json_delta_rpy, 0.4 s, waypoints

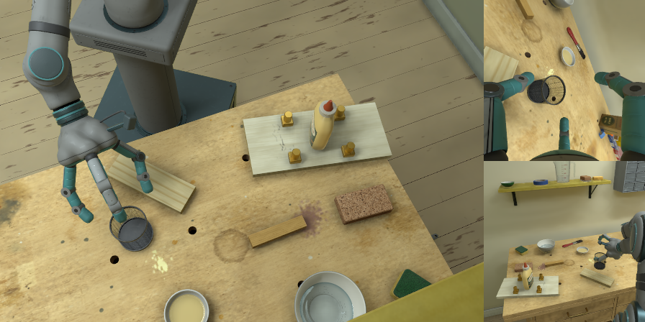R 203 -562 144, 56 -59 -58, -43 -80 41, 129, tips 0 -74 179, 64 37 179, -64 37 179. Camera 492 -785 1003, -8 40 -91, 97 25 2

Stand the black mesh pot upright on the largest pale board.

{"arm": {"position": {"x": 25.6, "y": -27.7, "z": -52.6}, "rotation": {"roll": -0.1, "pitch": 0.0, "yaw": -0.1}, "thumb": {"thumb_x": 0.0, "thumb_y": 0.1, "thumb_z": 0.0}, "index": {"index_x": 0.4, "index_y": 0.1, "index_z": 0.0}, "middle": {"middle_x": -0.4, "middle_y": 0.5, "middle_z": 0.3}}}
